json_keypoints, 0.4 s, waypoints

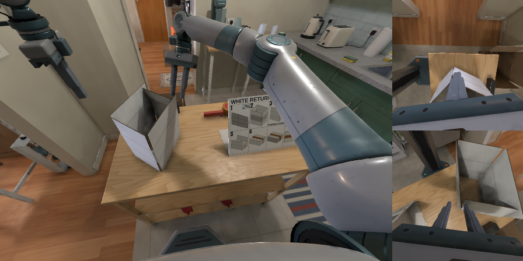R 677 -2 285, -34 22 -91, 58 81 -3, 40. L 589 320 372, 1 0 -100, 98 19 1, 0. Base. Head -8 48. Camera 136 -9 639, 66 -10 -75, -14 -99 0
{"right": {"points": [718.2, -27.6, 394.9, 659.6, -26.0, 286.1, 694.5, 22.6, 284.4]}, "left": {"points": [588.0, 320.3, 492.4, 598.9, 322.4, 372.5, 579.3, 318.6, 372.3]}, "base": [0.0, 0.0, 0.000], "head": [-0.141, 0.839]}

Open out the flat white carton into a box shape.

{"right": {"points": [693.1, 15.5, 449.0, 659.7, 12.1, 330.0, 716.9, 29.7, 328.5]}, "left": {"points": [586.8, 225.8, 458.4, 597.6, 227.6, 338.5, 578.0, 223.9, 338.3]}, "base": [-0.1, 0.0, 0.001], "head": [-0.138, 0.838]}
